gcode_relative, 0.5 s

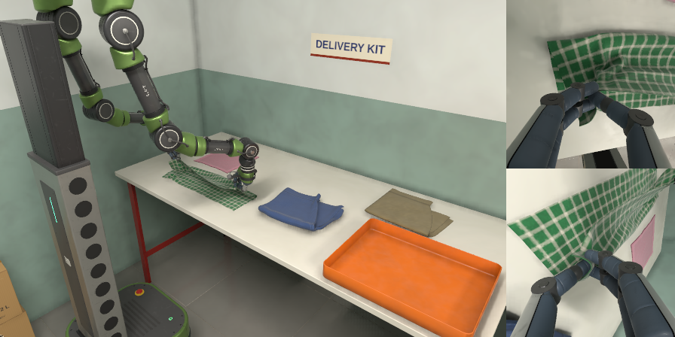R 507 -275 890, 22 64 -73, 23 70 68, 0, tips 0 -5 144, 12 1 147, -12 1 147. L 515 182 887, 13 -22 -97, -5 -98 21, 0, tips 0 6 143, 12 1 146, -12 1 144. Base. Camera -575 -1377 1704, 66 62 -43, 67 -74 -2

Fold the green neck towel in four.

T1 G91 G1 X-20.0 Y-2.4 Z-15.0 A-1.8 B0.7 C1.3 S0.0
T2 G91 G1 X-22.6 Y-2.0 Z-16.7 A0.3 B0.8 C0.4 S0.0
